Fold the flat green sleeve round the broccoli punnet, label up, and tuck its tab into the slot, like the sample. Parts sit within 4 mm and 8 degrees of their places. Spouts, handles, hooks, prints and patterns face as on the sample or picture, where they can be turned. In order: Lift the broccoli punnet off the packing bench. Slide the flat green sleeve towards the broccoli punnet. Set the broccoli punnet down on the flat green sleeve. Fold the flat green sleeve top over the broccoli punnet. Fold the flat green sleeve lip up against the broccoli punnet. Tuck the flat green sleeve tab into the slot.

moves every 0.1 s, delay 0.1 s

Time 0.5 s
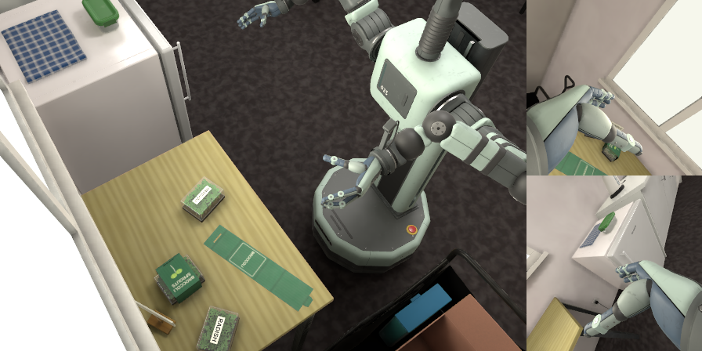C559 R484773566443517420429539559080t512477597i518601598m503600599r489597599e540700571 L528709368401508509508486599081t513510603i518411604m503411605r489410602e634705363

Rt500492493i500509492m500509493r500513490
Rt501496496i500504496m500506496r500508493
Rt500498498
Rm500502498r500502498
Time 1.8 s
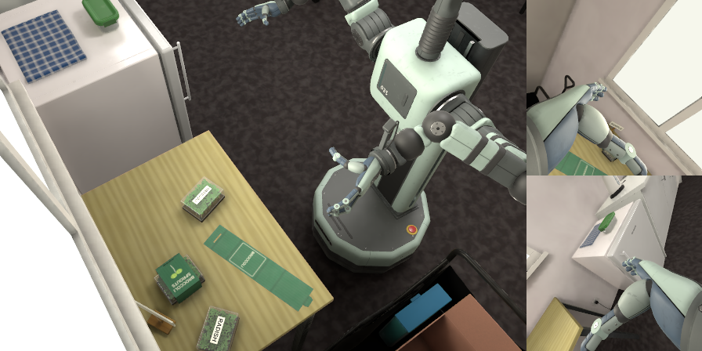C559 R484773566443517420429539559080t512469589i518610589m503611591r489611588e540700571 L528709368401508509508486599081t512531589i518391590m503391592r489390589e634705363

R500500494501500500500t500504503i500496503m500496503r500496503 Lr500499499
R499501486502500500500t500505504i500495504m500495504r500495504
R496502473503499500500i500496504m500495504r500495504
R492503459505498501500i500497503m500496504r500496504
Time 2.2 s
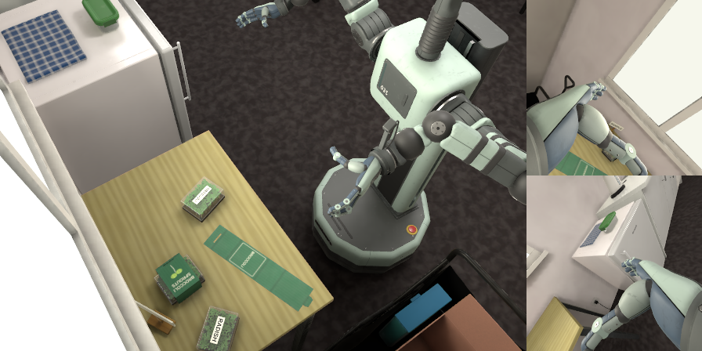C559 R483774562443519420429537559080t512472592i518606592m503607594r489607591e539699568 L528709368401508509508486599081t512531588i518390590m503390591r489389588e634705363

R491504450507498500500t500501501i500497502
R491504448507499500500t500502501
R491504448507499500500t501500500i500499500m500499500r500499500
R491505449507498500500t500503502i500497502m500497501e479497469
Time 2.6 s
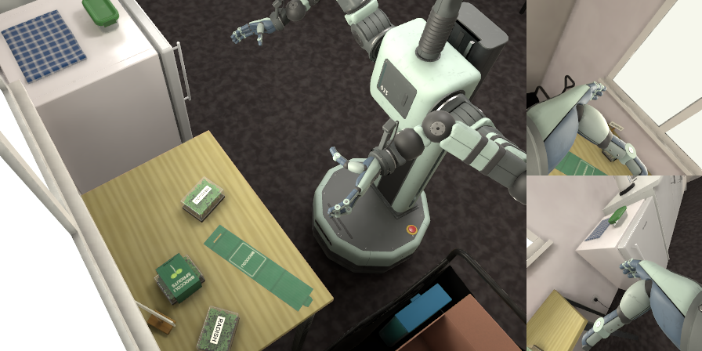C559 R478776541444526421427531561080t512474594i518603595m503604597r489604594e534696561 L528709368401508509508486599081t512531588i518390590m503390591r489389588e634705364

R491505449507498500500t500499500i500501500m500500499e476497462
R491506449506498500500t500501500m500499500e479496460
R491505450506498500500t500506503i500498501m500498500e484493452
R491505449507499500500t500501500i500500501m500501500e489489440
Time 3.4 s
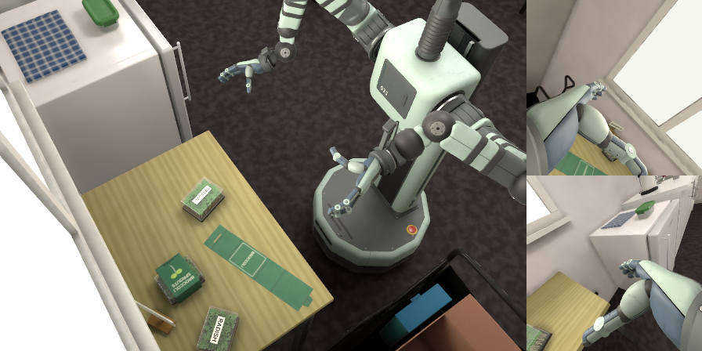C559 R469781496448541425424519563080t513476595i518603596m503603597r489604593e527690509 L528709368401508509508486599081t512531588i518390590m503390591r489389588e635705364

R490504454506500500500e520507437
R489503453506500501500
R489504453507500501500
R489505452507499500500e503513478
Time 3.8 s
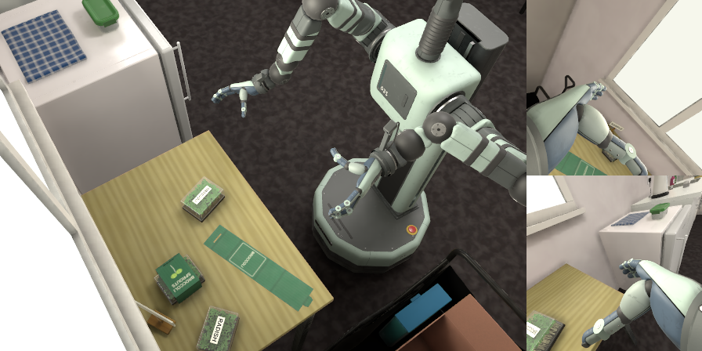C559 R464783474450548428423512562080t513475595i518603595m503604597r489604593e534694486 L528709368401507509508486599081t512531588i518390590m503390591r489389588e635705364

R489505451507499500500e496513489
R489505451506499500500e494515489
R489505451506499500500e493519488
R490507451506499501500e490523489
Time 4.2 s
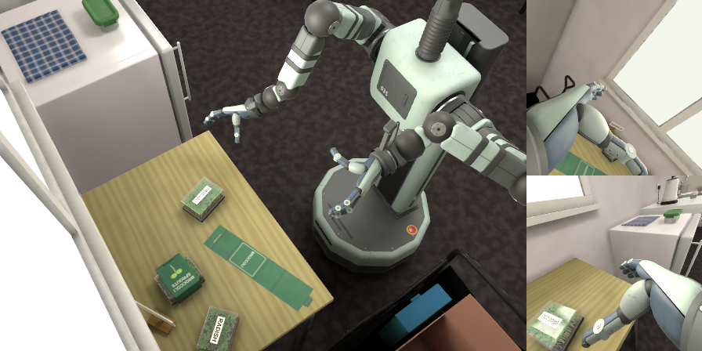C559 R459785452451555433422507562080t513475595i518603595m503604597r489604593e532700481 L528709368401507509508486599081t512531588i518390590m503390591r489389588e635705364

R490513453506499501500e487531488
R489523458505499500500e486539486
R490526466503499500500e490540486
R494520476502499500500e492532491
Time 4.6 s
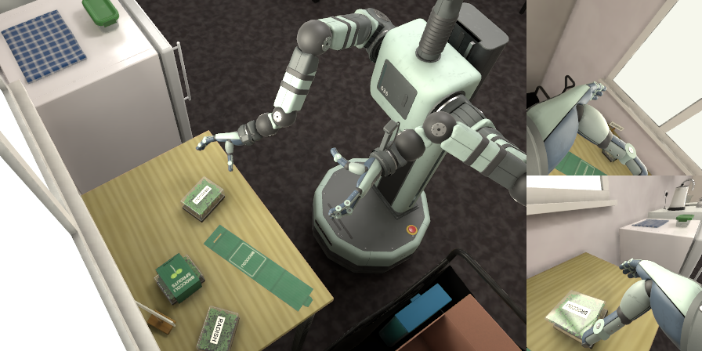C559 R454793432451561437421501562080t513475595i518603595m503604597r489604593e527715475 L528709368401507509508486599081t512531588i518390590m503390591r489389588e635705364

R497511487e494521496
Re496510500
R500500501
hold
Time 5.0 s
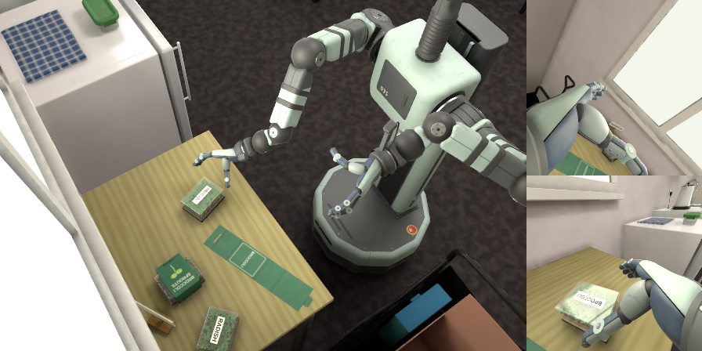C559 R452798427452562438421500562080t513475595i518603595m503604597r489604593e526720475 L528709368401507509508486599081t512531588i518390590m503390591r489389588e635705364

hold
hold
hold
R501499503
hold
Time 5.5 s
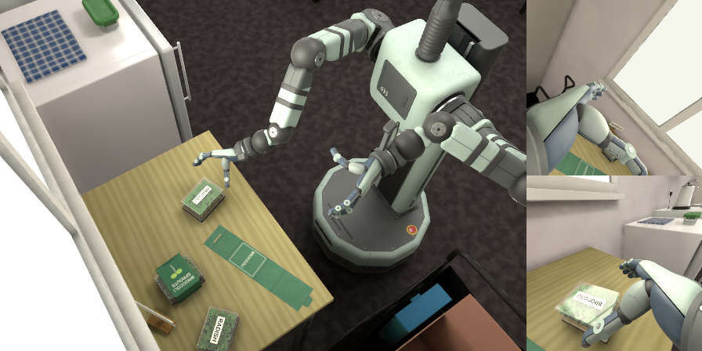C559 R452798427452562438421500562080t513475595i518603595m503604597r489604593e526720475 L528709368401507509508486599081t512531588i518390590m503390591r489389588e635705364

hold
hold
R497501497t500503502i500498502m500497502r500498502
R494505492t500505503i500496503m500495503r500496503
R492510488i500496503m500495503r500496503
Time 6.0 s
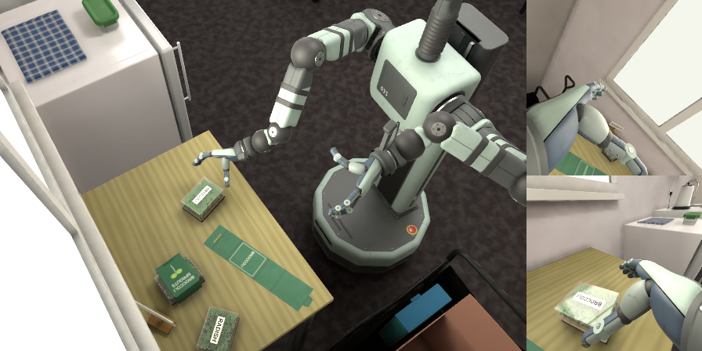C559 R451798426451562438421500562080t513477596i518602596m503602598r489603594e525722474 L528709368401507509508486599081t512531588i518390590m503390591r489389588e635705364

R490513486t500503502i500495503m500496503r500495503
R490516486i500496503m500496503r500495503
R491517487t500501501i500496503m500496503r500495503e498534496
R493515491499501500500t500503501i500495503m500495503r500496503
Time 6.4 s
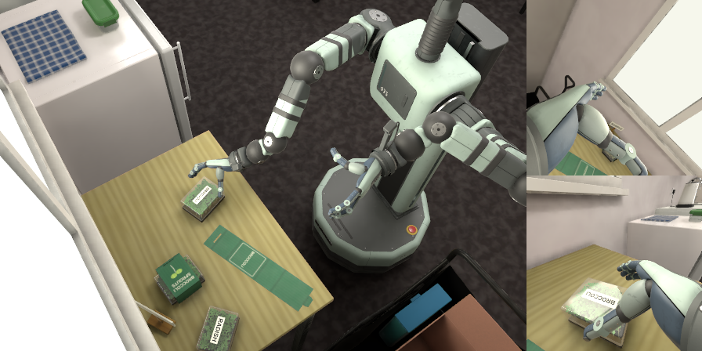C559 R446805420452562438421500562080t513481599i518597600m503596601r489597598e525735471 L528709368401507509508486599081t512531588i518390590m503390591r489389588e635705364

R495511495t500503502i500494504m500495503r500496503
R498506497t500503501i500494503m500495502r500495503
Rt500503502i500495503m500495502r500494502
Rt500505503i500495502m500495501r500499500
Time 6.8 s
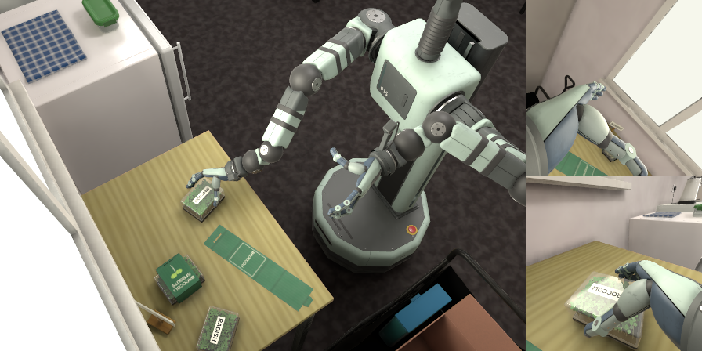C559 R444809418451561438422500562080t513484600i518590604m503591605r490592602e526741470 L528709368401507509508486599081t512531588i518390590m503390591r489389588e635705364

Ri500496501m500496500
Rt500506503i500495501m500495500
R501500502t500502501i500497500m500495500
Ri500503499m500495500
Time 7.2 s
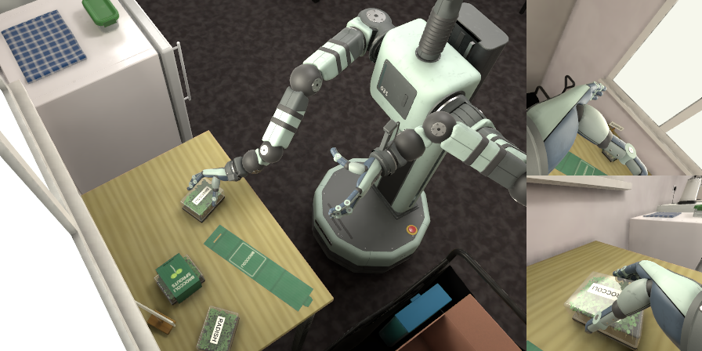C559 R444809418451562438422500562080t513487602i518584606m503585605r490591601e526741470 L528709368401507509508486599081t512531588i518390590m503390591r489389588e635705364

Rm500495500
Rt500506502i500502499m500499500
Rt500512503i500497500m500499500r500499500
Rt500517504i500494501m500497500
Rt499517504i499494502m500495501r500498501
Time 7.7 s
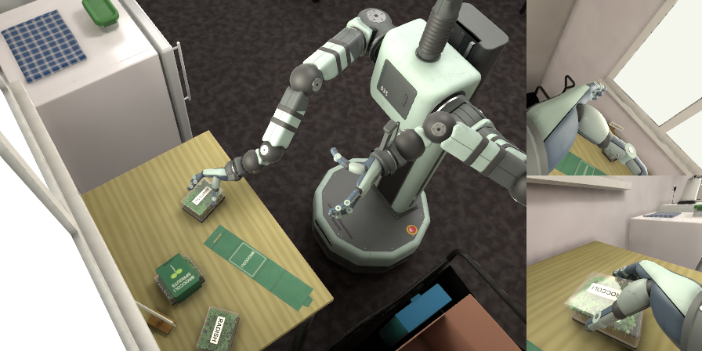C559 R444809418451561438422500562080t513489603i518584606m503583605r490591601e526741470 L528709368401507509508486599081t512531588i518390590m503390591r489389588e635705364

Rt499515503r500499500
Rr500495501
R500499502i500493501m500494500r500496501
R500493502i500493502r500496501
R500486502
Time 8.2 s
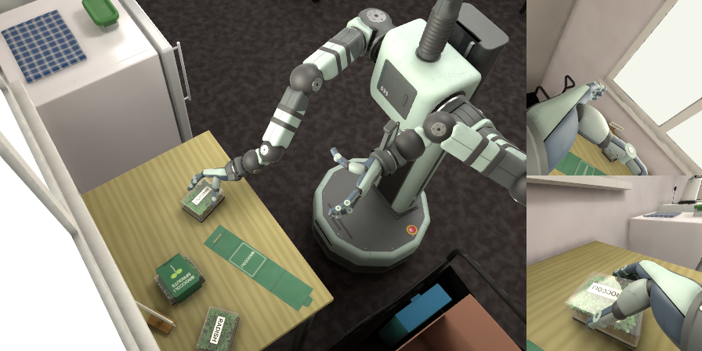C559 R444809418451562438422500562080t513490603i518584606m503584605r490587602e526740470 L528709368401507509508486599081t512531588i518390590m503390591r489389588e635705364

R500481501
R501481502
R501488502
hold
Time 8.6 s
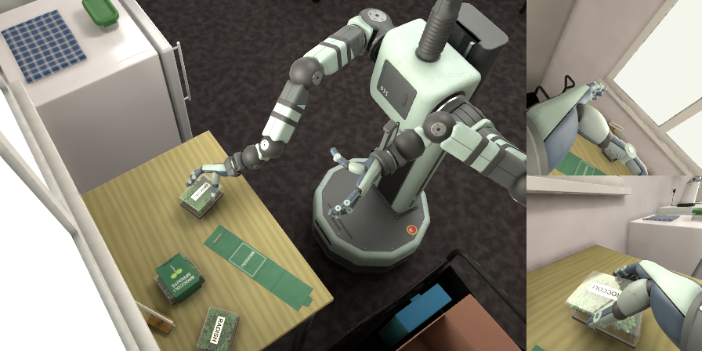C559 R444802418451561438422500562080t513491603i518584606m503584605r490586602e525734471 L528709368401507509508486599081t512531588i518390590m503390591r489389588e635705364

hold
hold
Rt499512503i500492502m500493500r499498500 B507494495
B518484486
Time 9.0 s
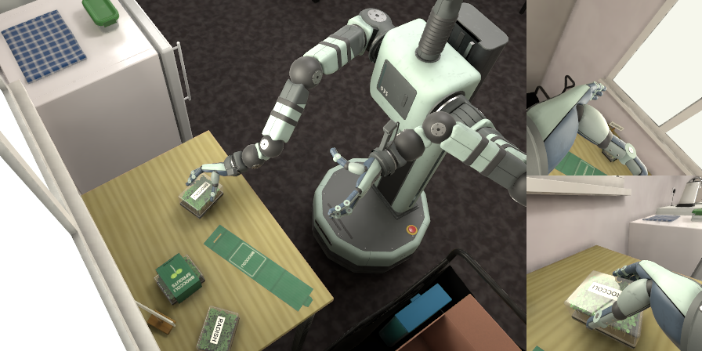C559 R443802418450561439422500563080t512490603i518584606m503584605r490585602e524734472 L528709368401507510509486599081t512531588i518390590m503390591r489389588e633705364

B529474477
B537467471
B539465470
Rt501514503r500499500 B536468472
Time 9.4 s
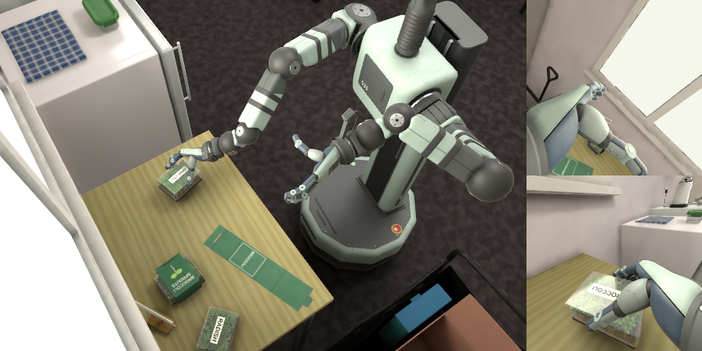C559 R418803439446562443428501569080t512489603i518583606m503583605r489584602e504735485 L497710382402508518516486598081t512531588i518390590m503390591r489389588e603704368

R506495499500499501500 B528475478
B517485486
hold
hold
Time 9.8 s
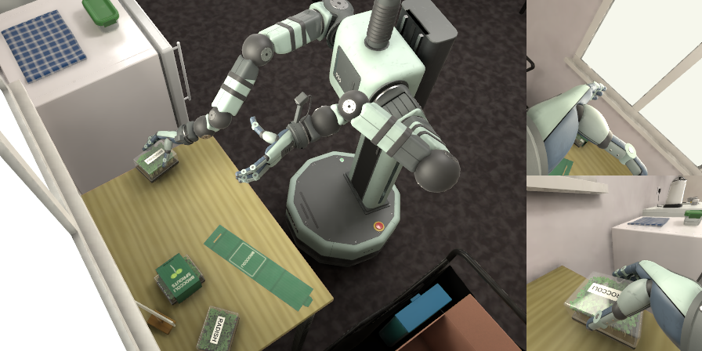C559 R405803451444561445430500572080t512490603i518583606m503583605r489584602e493733493 L482709391403508522521486597081t512531588i518390590m503390591r489389588e588705372

R503497499
hold
hold
hold
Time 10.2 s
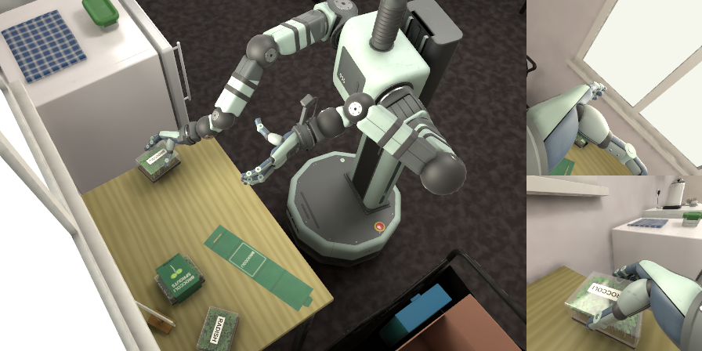C559 R407802449444561445430500571080t512490603i518583606m503583605r489584602e494734492 L484709389403507522521486597081t512531588i518390590m503390591r489389588e589705371

hold
hold
hold
hold
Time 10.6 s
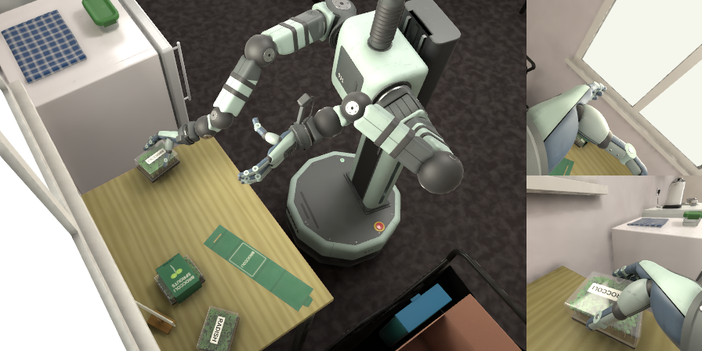C559 R407802450443561445430500572080t512490603i518583606m503583605r489584602e494734492 L484709389403507522521486597081t512531588i518390590m503390591r489389588e589705371

R495498500500497500500 L500503501498501499500
R489498497500493500500 L500508499495503498500
R481499493500488499500 L501514496491506496500
R477500490499484499500 L503518493488509494500
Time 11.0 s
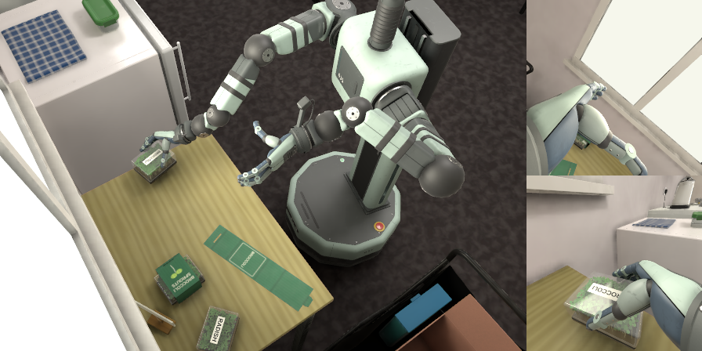C559 R402802448450562440423500564080t512490603i518583606m503583605r489584602e492736494 L483713388404513526525493597081t512531588i518390590m503390591r489389588e591709369

R481500492499486500500 L503521493486510494500
R488500496500491501500t501513503i499493501r501498500 L502521493486510494500
R495499499500495501500 L502521493486510494500
R499499501 L503520494486510494500
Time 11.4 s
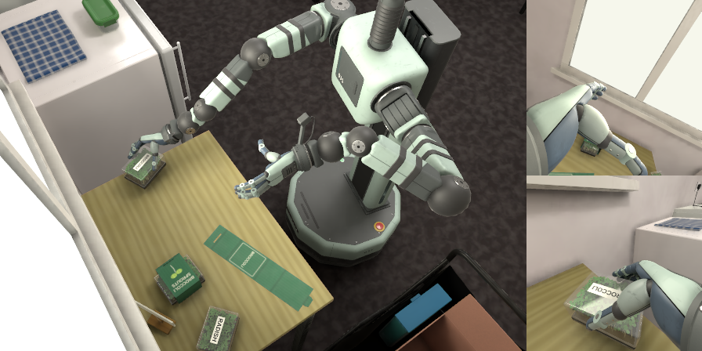C559 R396802445459562433414500552080t513490603i517583606m503583605r490584602e490741497 L484723385411527536539509592081t512531588i518390590m503390591r489389588e598722365

L503521494485509494500
L502520493485509494500
L502521493486510494500
L502521494486510494500
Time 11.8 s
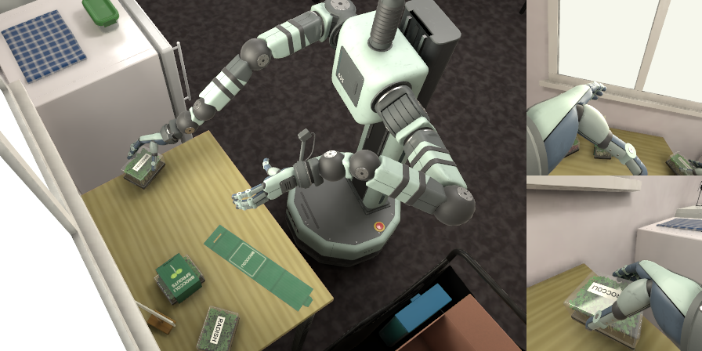C559 R396802445459562433414500551080t513489603i517583606m503583605r490583602e490742497 L485733382419543540553523581081t512531588i518390590m503390591r489389588e603730364

L502522494486509494500
Rt499513503m501494500 L502521494486509494500
L501521494486509494500
L501521494486509493500
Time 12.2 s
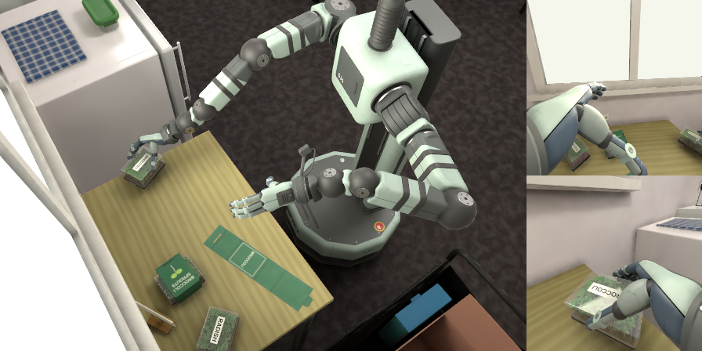C559 R396802445459562433414500551080t513489603i517583606m503583605r490583602e490742497 L486744378430559540566533567081t512531588i518390590m503390591r489389588e605733364

L502521494486509493500
L502521495486510494500
L502521495487510494500
L501521494487509494500
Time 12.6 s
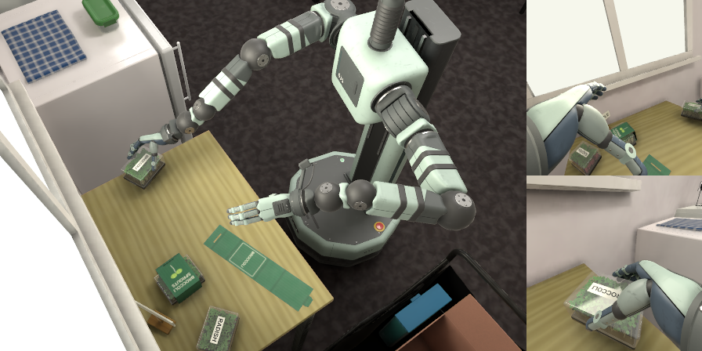C559 R396802445459562433414500552080t513489603i517583606m504583605r490583602e490742497 L487754375442573536578538549081t512531588i518390590m503390591r489389588e604734364

L501521494486509494500
L501521495486509494500
L502521495486509494500
L502521495486509494500
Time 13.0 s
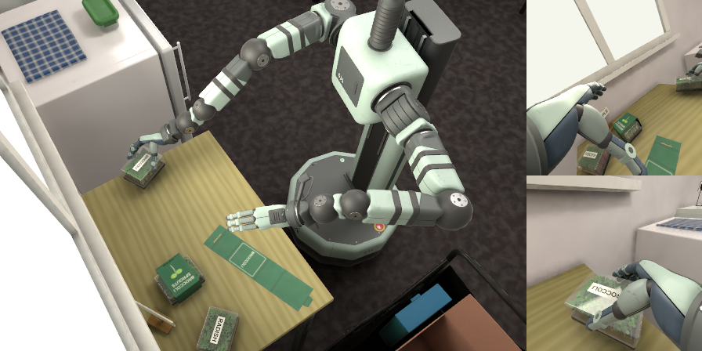C559 R396802445459562433414500552080t513489603i517583606m504583605r490583602e490742497 L487764372454584527587539529081t512531588i518390590m503390591r489389588e602733363

L502521495486509494500
L501521495486509494500
L501522495486509493500
L501522495486509493500
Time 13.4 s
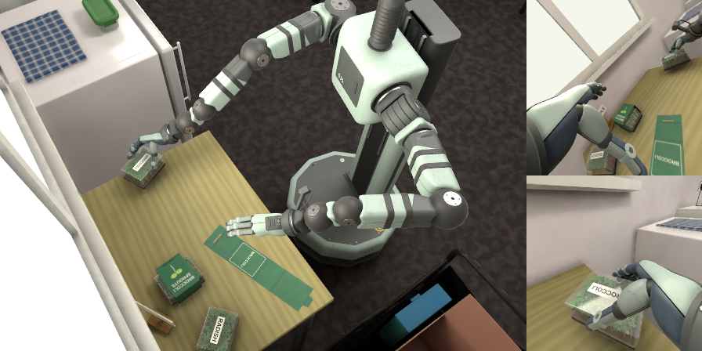C559 R396802445459562433414500552080t513489603i517583606m504583605r490583602e490742497 L488775368465593513594534508081t512531588i518390590m503390591r489389588e598730363

L502521495487509494500
L502521496487509494500
L502522495486509494500
L501522495486509494500
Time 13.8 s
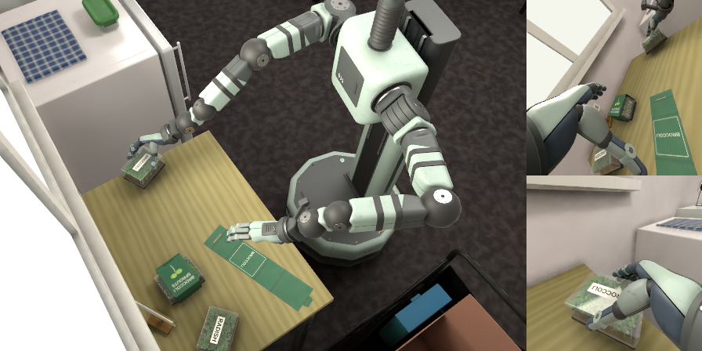C559 R396802445459562433414500552080t513489603i517583606m504583605r490583602e490742497 L489785365475597498596525488081t512531588i518390590m503390591r489389588e593728363

L501522496486509494500e484499500
L502524496487509494500
Rt500512503i500494502r499498501 L502531496488508495500
L501539496489508495500
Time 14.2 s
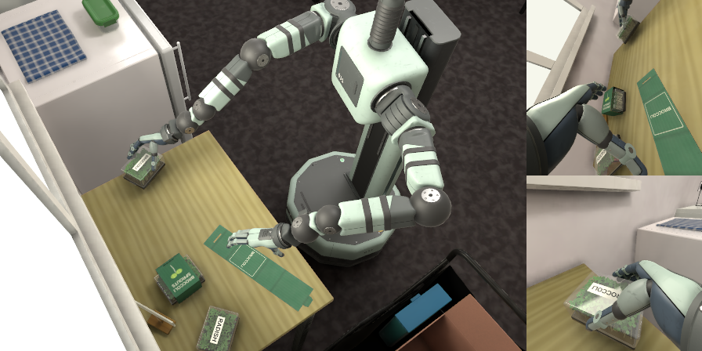C559 R396802445459562433414500552080t513489603i517583606m504583605r490583602e490742497 L490797362482597482595512472081t512531588i518390590m503390591r489389588e587728363

L501546497490507495500
Rr500499500 L501548498491506496500
L501538498493504498500
L501524499495503499500
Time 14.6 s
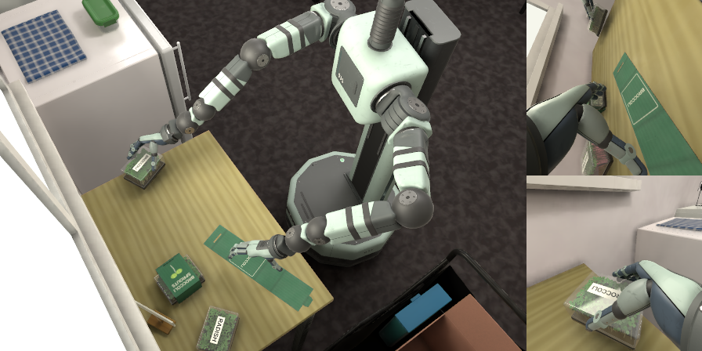C559 R395802445459562433414500552080t513489603i517583606m504583605r489583602e490742497 L490816360486595471593502462081t512531588i518390590m503390591r489389588e578731364

L501511501
hold
L501498501500500500500
hold
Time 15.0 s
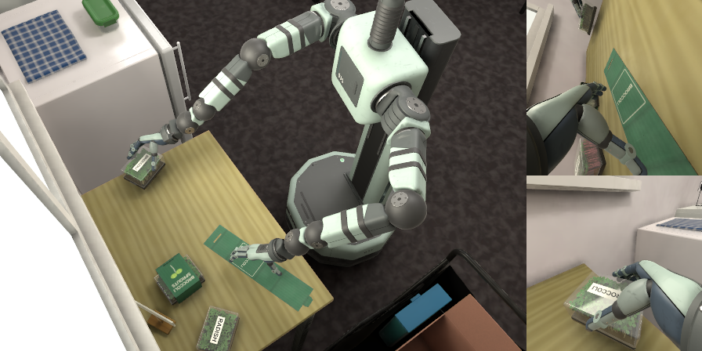C559 R396802445459561433414500552080t513489603i517583606m504583605r490583602e490742497 L490819360486594469592501461081t512531588i518390590m503390591r489389588e577732364

hold
hold
R502498502 L501498502
R503498503 L501497502
hold
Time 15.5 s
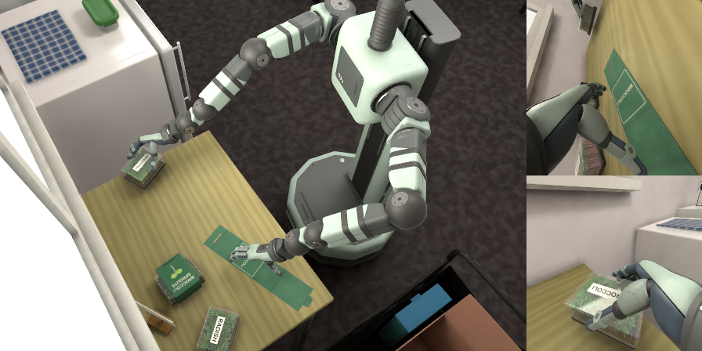C559 R396802445459561433414500552080t513489603i517583606m504583605r490583602e490741498 L490819360486594469592501461081t512531588i518390590m503390591r489389588e577732364

hold
hold
L502504501
L504508500500499500500
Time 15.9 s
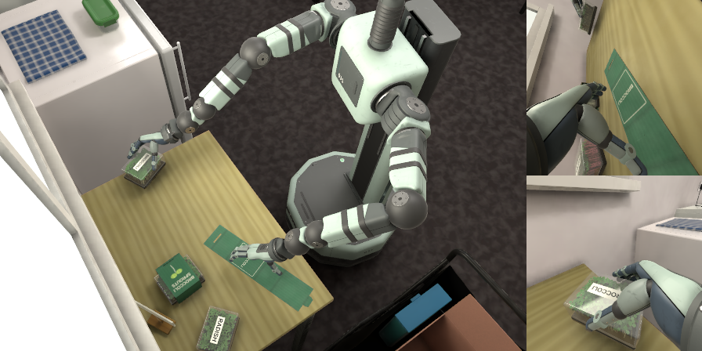C559 R396802445459561433414500552080t513489603i517583606m504583605r490583602e490741498 L490820360486594469592501461081t512531588i518390590m503390591r489389588e577732364

Rt499512503m499495500 L506511499500498500500
L506513499499498500500
L504511499
L502508501500499500500
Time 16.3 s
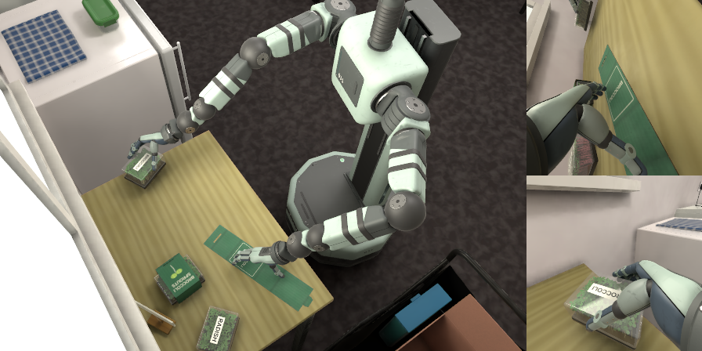C559 R396802445459562433414500552080t512489603i517583606m502583605r489583602e490741498 L492825359487594468593500463081t512531588i518390590m503390591r489389588e576735364

L501506502
L501504502
L500503502
L499503504
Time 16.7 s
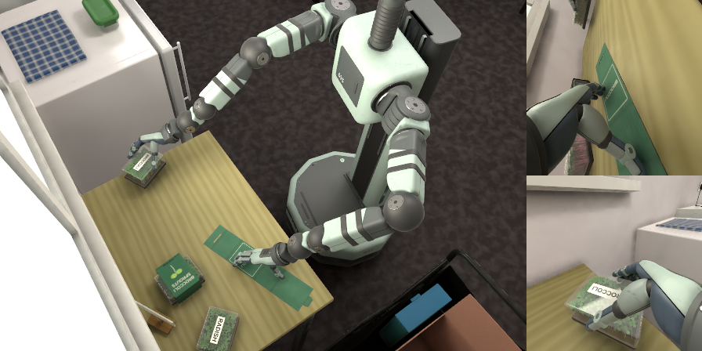C559 R396802445459561432414500552080t512489603i517583606m502583605r489584602e490741498 L492826359487594468593501464081t511531588i517389589m503390591r489389588e575735364

L498503508t502500501i502501501
L496502512
L494502516t504500501e490503502
L493502519i504501501e490504502
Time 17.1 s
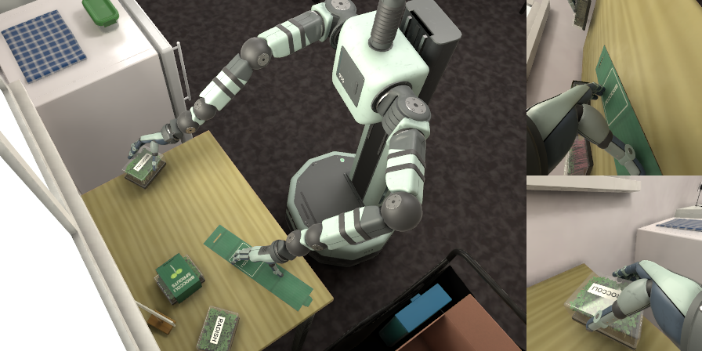C559 R396802445459562433414500551080t512489603i517583606m502583605r489584602e490741497 L491826363487594468593501464081t510531589i515390589m503390591r489389588e574735364

L493502523500499499500
L492503526t505500501i505501501
L490503529
L489503532500500499500
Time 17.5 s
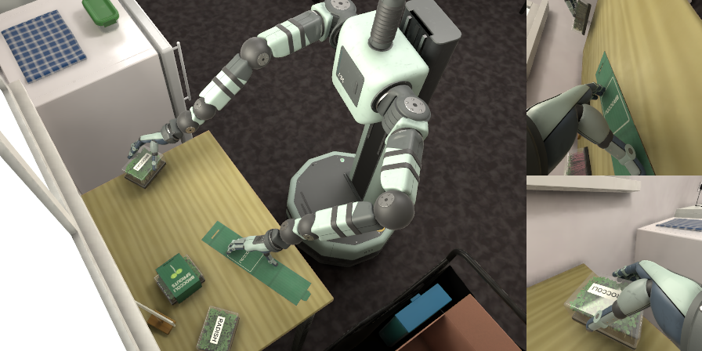C559 R396802445459561433414500552080t512489603i517583606m502583605r489584602e490741498 L486826372487594468594501465081t510531589i516390590m503390591r489389588e568735366

L488503534t506500500i506501500
L487503536500499499500
L487503538t506499500i506501501
L487503539t506499500
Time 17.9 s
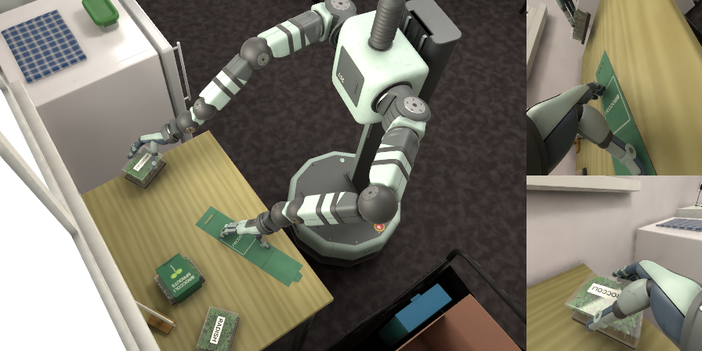C559 R396802445459562433414500552080t512489603i517583606m502583605r489584602e490741498 L480826386488594468594501467081t512531588i517390589m503390591r489389588e559734370

L486503540500499500500e471506515
L485504542t505499501i506501502e469507518
L485504542500499499500e467506521
L485504543e468505523
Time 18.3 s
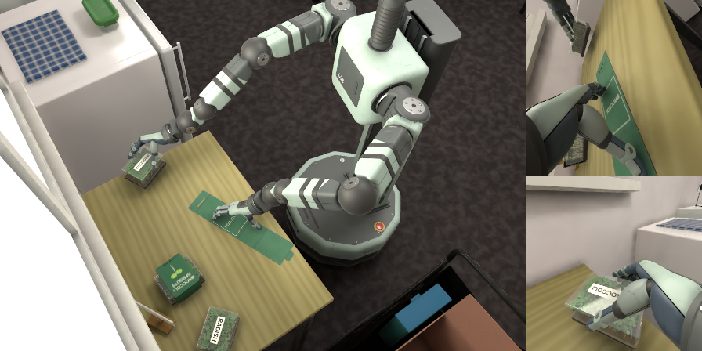C559 R396802445459561433414500552080t512489603i517583606m502583605r489584602e490741497 L474826401488594468595502469081t513531588i518390590m503390591r489389588e547735376

Rm501494500 L484504543500499499500e469505526
L485504542e469507527
L486504541499499499500t505499502i505503502e472509528
L486504540
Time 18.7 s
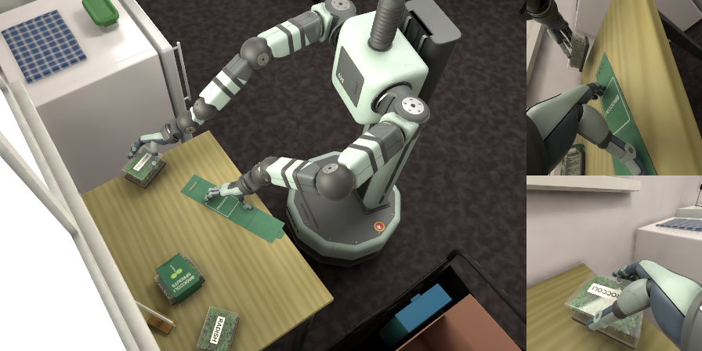C559 R396802445459561433414500552080t512489603i517583606m503583605r489584602e490741497 L467826418489594467596501470081t513532588i518389589m503390591r489389588e535737387

L487504538500499499500
L488504536i504504502
L488505534i503504502
L489505532500499499500
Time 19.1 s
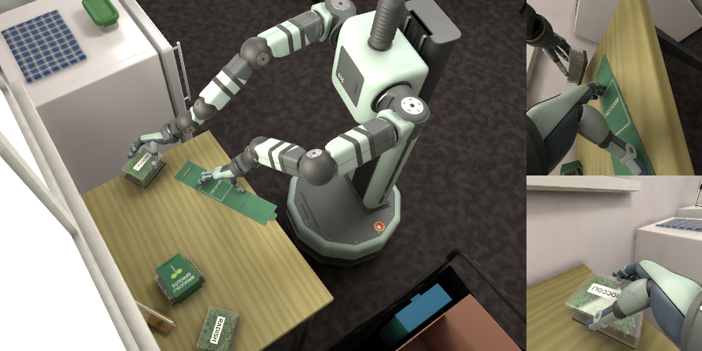C559 R396802445459561433414500552080t512489603i517583606m503583605r489584602e490741497 L460826432489594467596501472081t512532589i519389588m503390591r489389588e527739398

L491504530i503504503
L492505526e489510523
L493505524t506499501i503504503e491511520
L494505521499500499500i504503503
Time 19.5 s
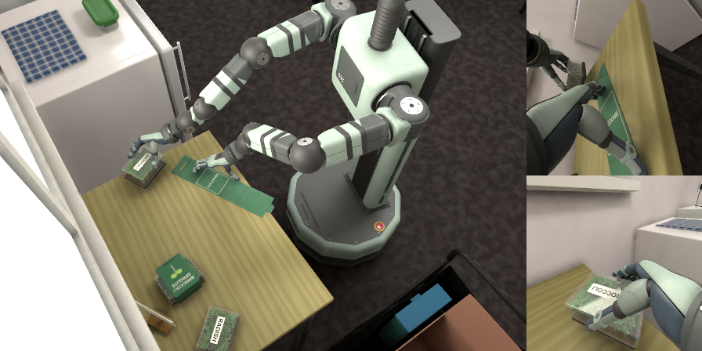C559 R396802445459561433414500551080t512489603i517583606m503583605r489584602e490741497 L456826442489594468596502473081t514531589i517390589m503390591r489389588e522741408

L495504518
L497504515500500499500i505503503
L499505511t503499501i506503503
L500505507
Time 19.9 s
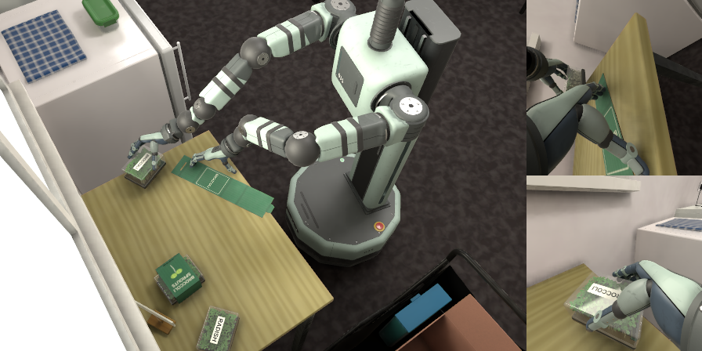C559 R396802445459561433414500552080t512489603i517583606m503583605r489584602e490741497 L453826447489594468596502474081t514531589i516391590m503390591r489389588e520742413

Lt502498501
L502505504i507502502
R500500501
hold
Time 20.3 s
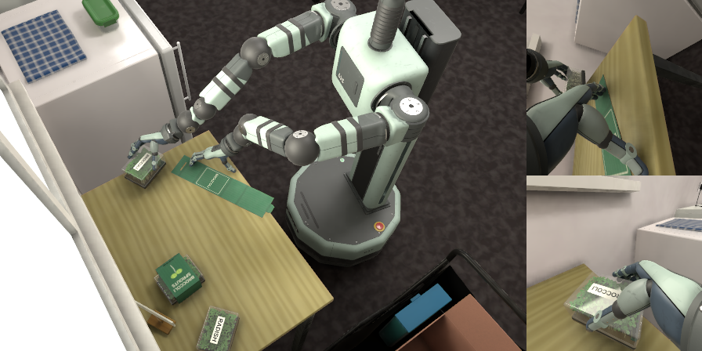C559 R396802445459561433414500552080t512489603i517583606m503583605r489584602e490741497 L453826448489594468597502474081t514531588i516391590m503390591r489389588e520742413

Lt502498502i508502502
L502503503
L502499503
L502495502t502498502i507502501
L505495496
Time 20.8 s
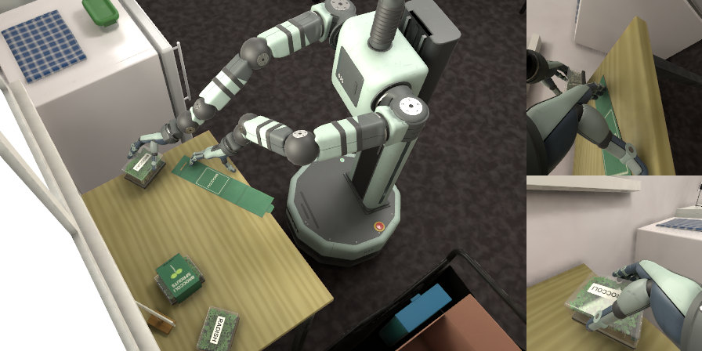C559 R396802445459562433414500552080t512489603i517583606m503583605r489584602e490741497 L453825448489594468596502474081t514530589i520391591m503390591r489389588e520741413

L507497490499500499500t499501500i503501500
L509498484t498501499i501500500
L510499481i499500500
L511499481500499500500t499501499i495499499e508501481
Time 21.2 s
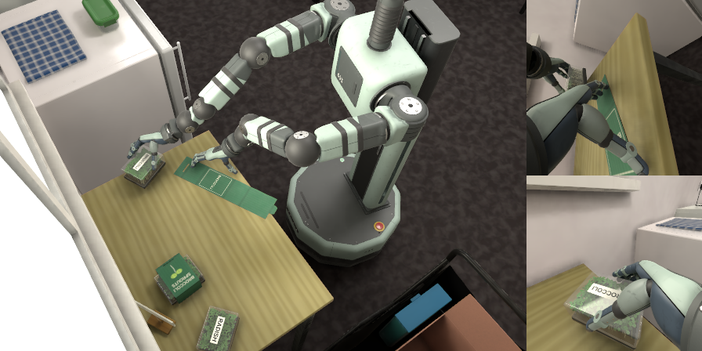C559 R396802445459561432414500552080t512489603i517583606m503583605r489584602e490741498 L456824443490594467596501474081t514530590i524391591m503390591r489389588e522739408

Rt501513503 L511499481i494499499e507501481
L510499481
L510499481
L510499482500499500500
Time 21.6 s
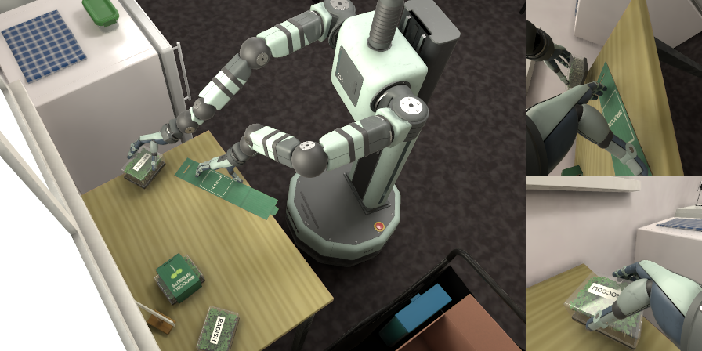C559 R396802445459561432414500551080t513489603i517583606m503583605r489584602e490741497 L460824435491594467597501474081t513531589i518391590m503390591r489389588e526738400

L510500483
L507502488
L504505494
L502506498
